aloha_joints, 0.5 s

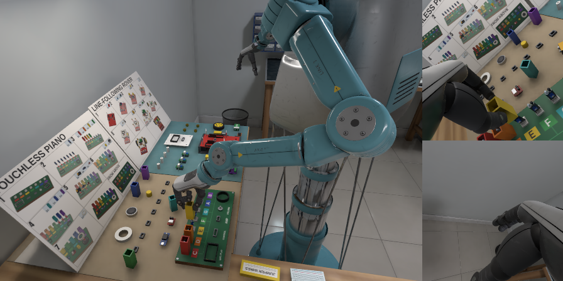R joints 64 36 -78 94 35 -68 64, 543 -165 255, 0 0 -100, 100 0 0, 96, tips 15 -12 123, 21 106 124, 4 106 125. L joints -61 14 31 119 13 -34 38, 99 487 112, 0 1 -100, -75 -66 -1, 7, tips 15 -32 124, 15 -63 125, 7 -45 63. Torso joints 494. Base. Camera -376 774 668, 67 -52 -53, -62 -78 -2
[-1.069, 0.251, 0.534, 2.085, 0.221, -0.589, 0.661, 0.07, 0.015, -0.032, 0.124, 0.015, -0.063, 0.125, 0.007, -0.045, 0.063, 1.110, 0.633, -1.354, 1.646, 0.608, -1.186, 1.110, 1.00, 0.015, -0.012, 0.123, 0.021, 0.106, 0.124, 0.004, 0.106, 0.125, 0.494, 0.000, 0.000, 0.000]

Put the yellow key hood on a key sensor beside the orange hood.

[-1.057, 0.228, 0.526, 2.057, 0.205, -0.548, 0.659, 0.00, 0.016, -0.041, 0.121, 0.016, -0.055, 0.122, 0.007, -0.045, 0.063, 1.109, 0.631, -1.355, 1.644, 0.607, -1.185, 1.110, 1.00, 0.015, -0.012, 0.123, 0.021, 0.106, 0.124, 0.004, 0.106, 0.125, 0.495, 0.000, 0.000, 0.000]
